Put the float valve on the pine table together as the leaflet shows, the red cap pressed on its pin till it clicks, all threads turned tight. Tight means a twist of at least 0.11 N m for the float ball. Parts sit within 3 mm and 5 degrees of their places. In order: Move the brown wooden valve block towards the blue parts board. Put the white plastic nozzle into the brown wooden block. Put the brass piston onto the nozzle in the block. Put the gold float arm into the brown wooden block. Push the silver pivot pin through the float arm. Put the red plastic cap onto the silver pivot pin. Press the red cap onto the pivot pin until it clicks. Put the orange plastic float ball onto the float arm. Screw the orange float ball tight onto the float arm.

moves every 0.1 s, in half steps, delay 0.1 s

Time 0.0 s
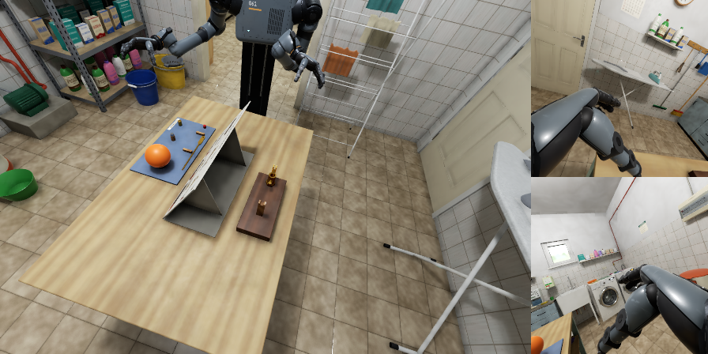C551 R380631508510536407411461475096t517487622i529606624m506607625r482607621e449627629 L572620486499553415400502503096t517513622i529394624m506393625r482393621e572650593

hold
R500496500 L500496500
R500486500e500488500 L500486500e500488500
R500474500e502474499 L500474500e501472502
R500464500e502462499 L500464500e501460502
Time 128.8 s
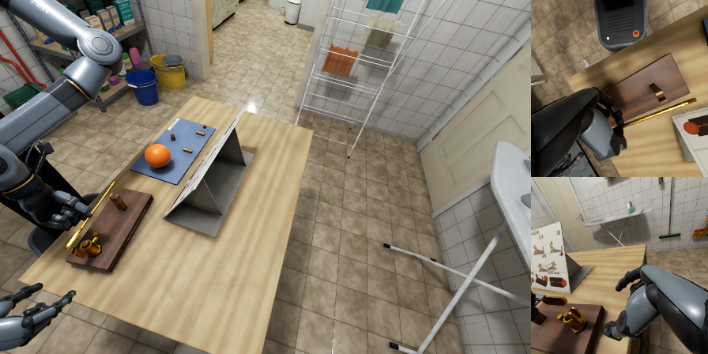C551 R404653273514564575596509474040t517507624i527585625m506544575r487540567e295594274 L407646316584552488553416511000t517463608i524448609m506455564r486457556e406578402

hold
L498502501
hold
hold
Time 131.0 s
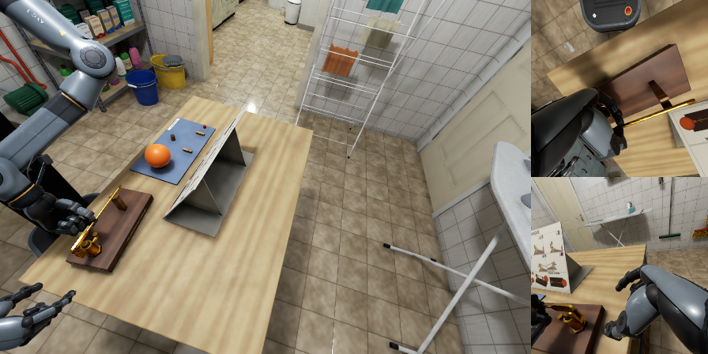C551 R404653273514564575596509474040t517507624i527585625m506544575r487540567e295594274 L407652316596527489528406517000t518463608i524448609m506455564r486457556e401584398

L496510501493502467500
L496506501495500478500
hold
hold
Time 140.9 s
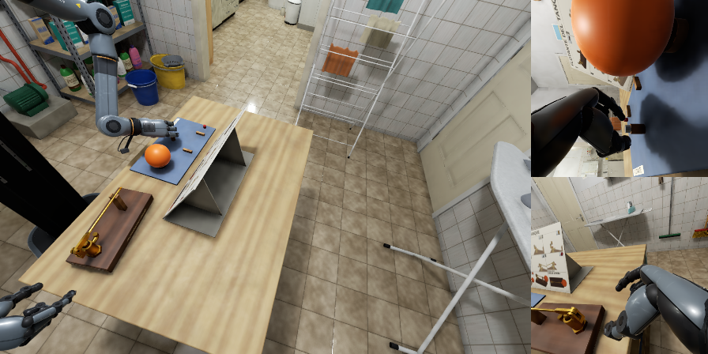C551 R404653273514564575596509474040t517507624i527585625m506544575r487540567e295594274 L426668431524565573403524511016t517476623i526431625m506456575r487460567e375581463

L500508503500500500500
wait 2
L500500500t500498500i500502500
Lt500495500i500504500
hold
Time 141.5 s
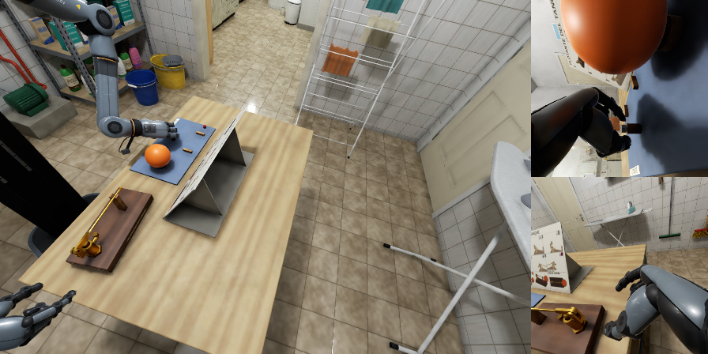C551 R404653273514564575596509474040t517507624i527585625m506544575r487540567e295594274 L426669431524564573403524511015t517475623i525432625m506456575r487460567e374581462

Lt500496500i500504500
Lt500497500i500504500
Lt500497500i500504500
Lt500497500i500504500
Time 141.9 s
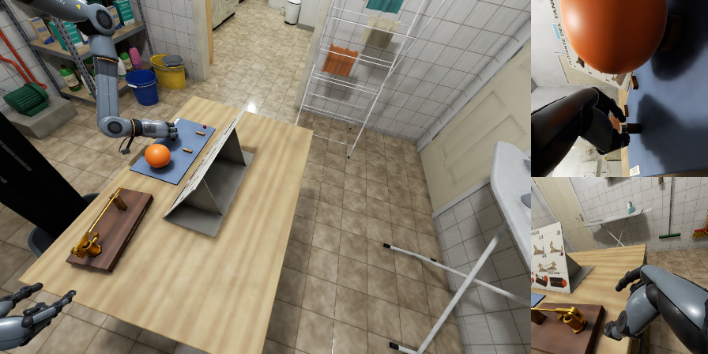C551 R404653273514564575596509474040t517507624i527585625m506544575r487540567e295594274 L426669431524565573403524511007t517470623i525437625m506456575r487460567e374581462

Lt500496500i500504500
Lt500501500i500504500
Li500504500
Lt500499500i500501500
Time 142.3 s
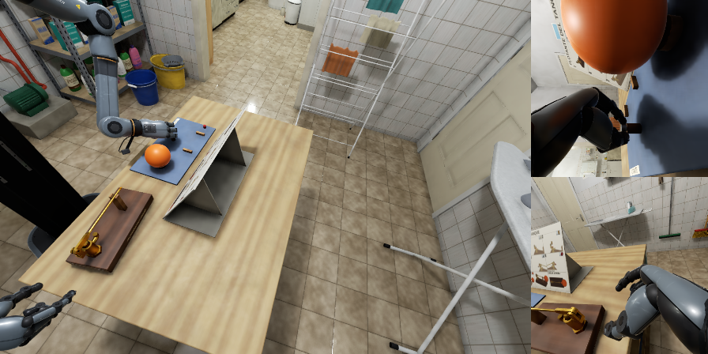C551 R404653273514564575596509474040t517507624i527585625m506544575r487540567e295594274 L425669431524565573403524511004t517469624i525441625m506456575r487460567e374581462

Lt501493499i500504499m500500498r500500499
Lt501494499i500503499m500500497r500500497
Li500504499
Lm500500497r500500497
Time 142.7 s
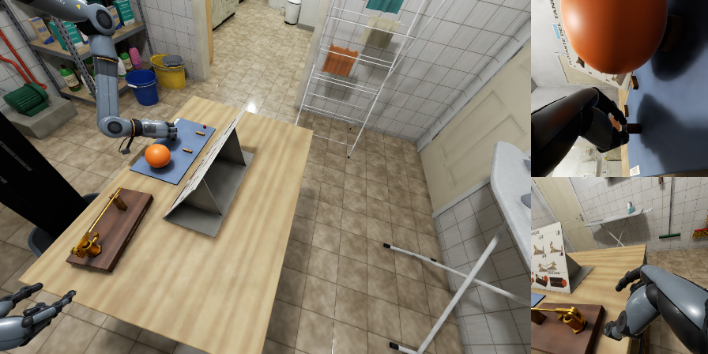C551 R404653273514564575596509474040t517507624i527585625m506544575r487540567e295594274 L426669431524565573403524511003t517468624i524442625m506456573r487460565e374581462

Lm500500497r500500498
Lr500499498
hold
L500496500
L500490500
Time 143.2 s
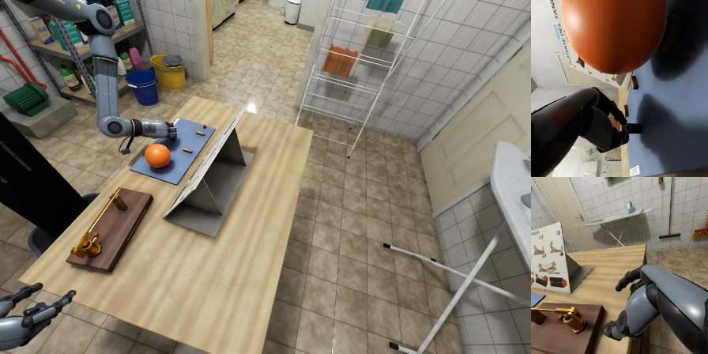C551 R404653273514564575596509474040t517507624i527585625m506544575r487540567e295594274 L426669431524565573403524511003t517468624i524442625m506456570r487459562e374581462

L500484500
L500478500
L500472500
L499466498
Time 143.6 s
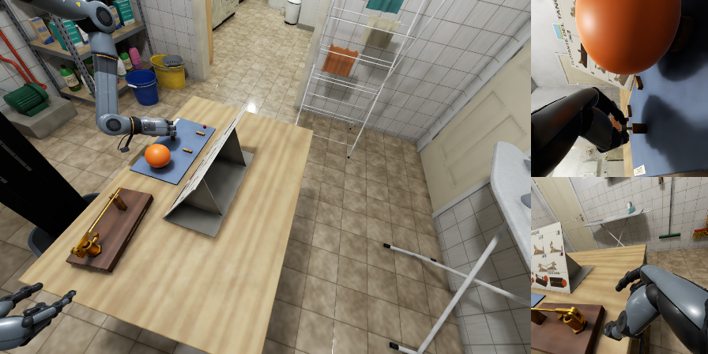C551 R404653273514564575596509474040t517507624i527585625m506544575r487540567e295594274 L426665431524565573403523511002t517468624i524442625m506456570r487459562e375578464

L499446493500502503500
L500426482498502507500e519450520
L503420459494504515500
L503426438492508525500t500495499i499505498m500500499r500500499
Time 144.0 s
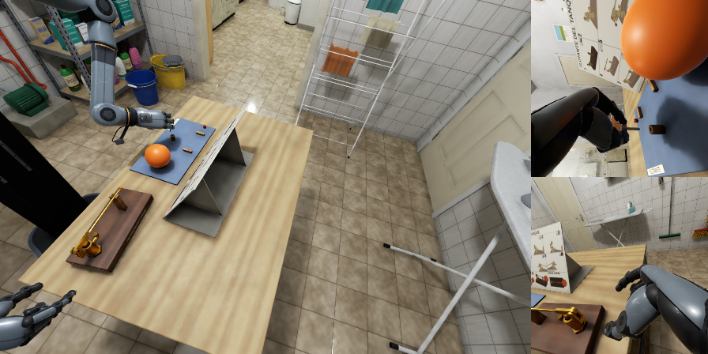C551 R404653273514564575596509474040t517507624i527585625m506544575r487540567e295594274 L426652428522567571403520512002t517468624i524442625m506456570r487459562e378569468

L503440422491512530500t500494499i499506498m500500498
L504454414488514533500t501493499m500500497r500500498
L505468411487514534500t502494499
L505476411487516534500t502496499i500503499m500500499
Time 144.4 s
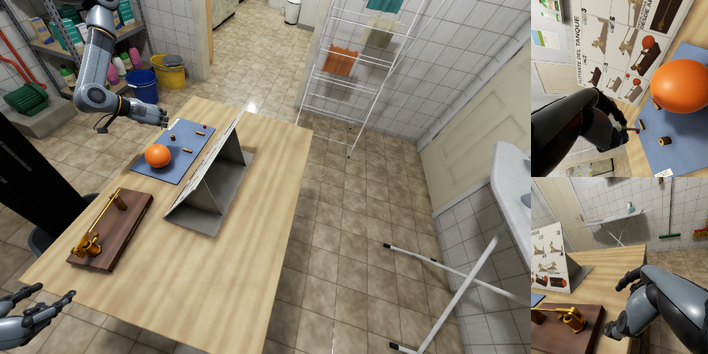C551 R404653273514564575596509474040t517507624i527585625m506544575r487540567e295594274 L426641411512576564402499520002t516467624i524442625m506456567r487459560e383566466

L505482408484516534500m500500501e530512470
L505488408484516534500t502495498i500505498r500500501e532516466
L505492408484518534500e528522462
L505494408483518532500t501494499i499506498m500500499r500499500e527524457
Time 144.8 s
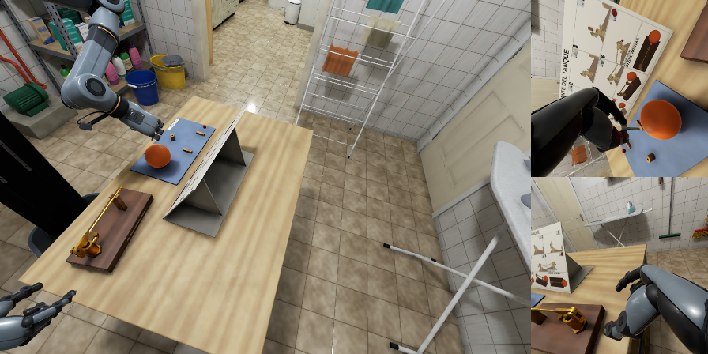C551 R404653273514564575596509474040t517507624i527585625m506544575r487540567e295594274 L427638391499584555409477533002t517467624i524442625m506456568r487459560e390570458

L505496408481518531500t501493499i499507498m500500498r500499498
L503500409481520531500t501492498m500500497
L503502409480520532500r500499497
L502506408479520531500t502492498i499507497m500499498
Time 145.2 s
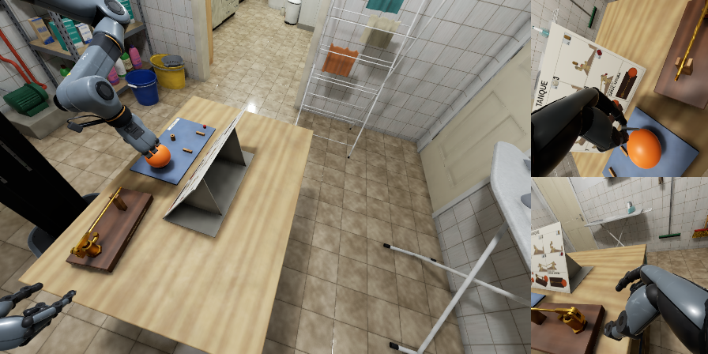C551 R404653273514564575596509474040t517507624i527585625m506544575r487540567e295594274 L427638370485588545423461550001t516467624i524443625m506456566r487458559e395576447

L500508409479520528500
L502508411479520528500
L502510411476520527500
L500512409476520527500
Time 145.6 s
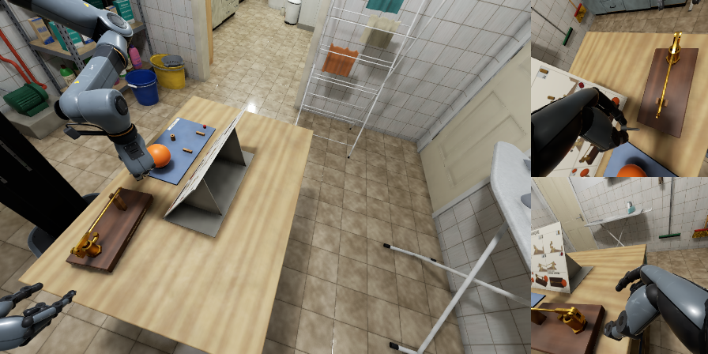C551 R404653273514564575596509474040t517507624i527585625m506544575r487540567e295594274 L427640350471589535441455567002t516467624i524443624m506455564r486457557e399581434

L499514410475518526500
L499514410475518526500
L497518412473520524500
L497520412473520524500
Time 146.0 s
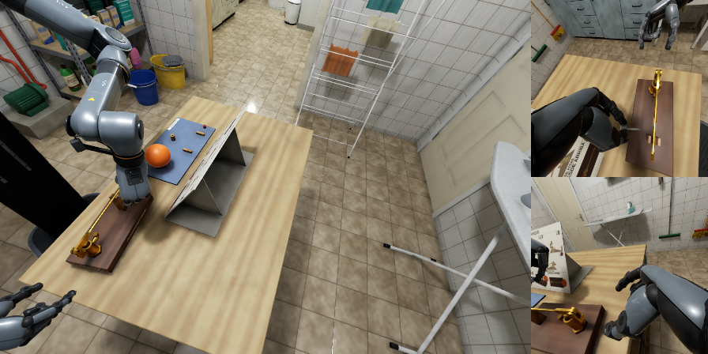C551 R404653273514564575596509474040t517507624i527585625m506544575r487540567e295594274 L426643329457587524462458582002t516467624i524443624m506455564r486457557e401584418

L495522411473518524500
L494522414474516522500
L491524422474514519500
L488522432477512516500
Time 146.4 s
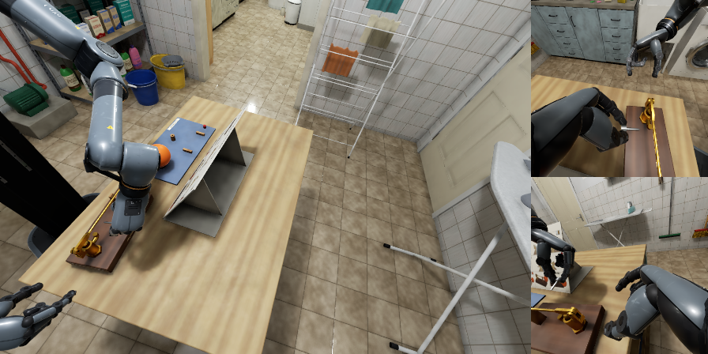C551 R404653273514564575596509474040t517507624i527585625m506544575r487540567e295594274 L424647310444582515481470594002t516467624i524443624m506455564r486457557e400585397

L487522443480510514500
L486520455483508511500t503492498m500500499
L481520467486506509500
L481516477491504505500
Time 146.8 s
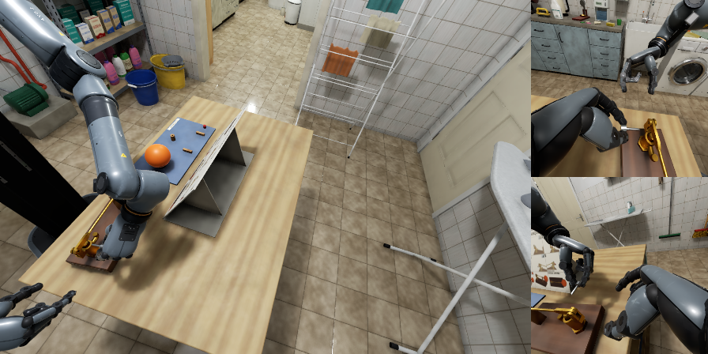C551 R404653273514564575596509474040t517507624i527585625m506544575r487540567e295594274 L420652298436577509492482598002t516467624i524443624m506455564r486457557e397581381

L485512489496502501500
L490506498497502500500t503493498i500506498
L496504501t503495499i500503499m500501502r500501501
Lt502496499m500501503r500501502
